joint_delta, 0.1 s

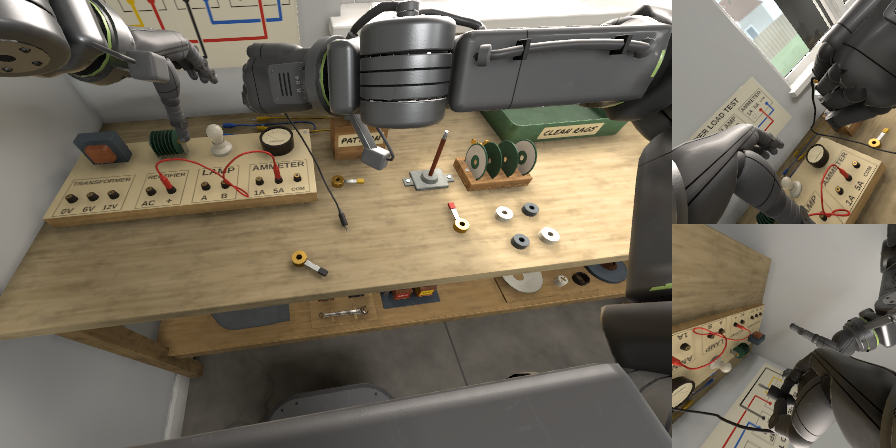R joints 107 40 -87 131 45 -52 -3, 481 14 294, 92 7 -40, -7 100 0, 2, tips 15 28 90, 16 47 92, 5 38 52, -8 35 47, -18 35 43. L joints 145 48 -123 126 79 -52 67, 487 119 281, 23 -7 -97, -92 29 -24, 81, tips 13 10 103, 18 -89 104, 3 -90 105, -11 -90 102, -24 -88 86. Torso joints 621. Base. Camera 126 -11 482, 58 -9 -81, -15 -99 0

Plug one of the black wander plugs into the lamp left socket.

R420392463444366502548498t503518488i504481486m500500500r500500500l500500500 L500501500500501500499500 B500500500
